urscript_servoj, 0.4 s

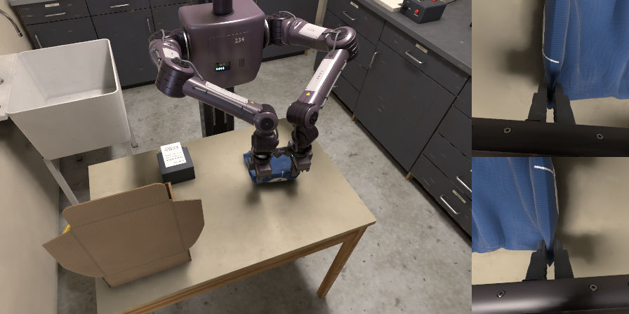R joints 104 6 -119 79 -66 24 80, 501 -14 859, -10 1 -100, 99 -12 -10, 8. L joints 105 20 -120 84 -70 21 55, 516 119 859, -10 1 -99, -99 12 10, 8. Torso joints 683. Base. Camera 1152 -326 1759, -64 22 -74, 32 95 0
servoj([1.8189, 0.1102, -2.0839, 1.3817, -1.1498, 0.4246, 1.4003]) # right
rq_move(236) # right
servoj([1.8241, 0.3507, -2.1008, 1.4586, -1.2166, 0.3616, 0.9662]) # left
rq_move(237) # left
set_torso([0.683])
set_base([0.000, 0.000, 0.0000])

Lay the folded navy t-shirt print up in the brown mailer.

servoj([1.9402, 0.1668, -2.0274, 1.5896, -1.1739, 0.3404, 1.5347]) # right
rq_move(238) # right
servoj([1.9416, 0.4771, -2.0553, 1.7014, -1.2130, 0.2725, 1.0784]) # left
